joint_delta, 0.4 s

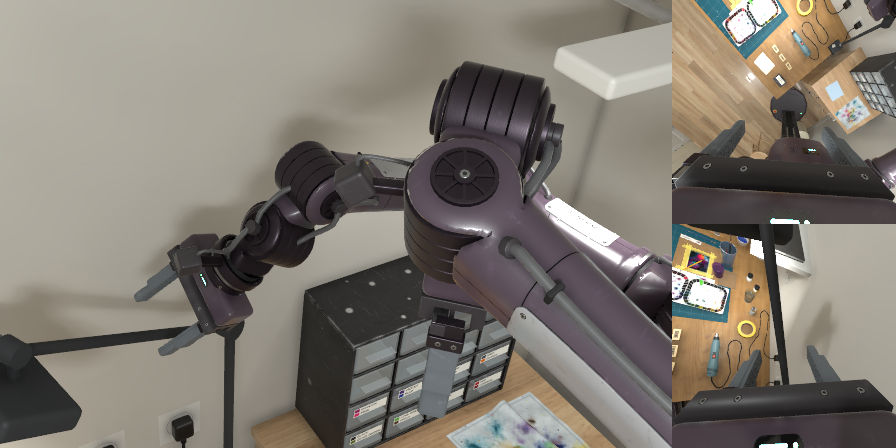R joints 100 31 -80 78 -72 -21 -105, 706 -124 1350, 67 10 -73, 64 -58 51, 64. L joints 170 20 -139 82 60 115 -83, 363 97 1613, 0 0 -100, 0 -100 0, 110. Torso joints 931. Camera 373 618 2097, 13 -80 -59, -97 -22 8

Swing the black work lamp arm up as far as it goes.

R467475478440565499450464 L499500499499500500500500
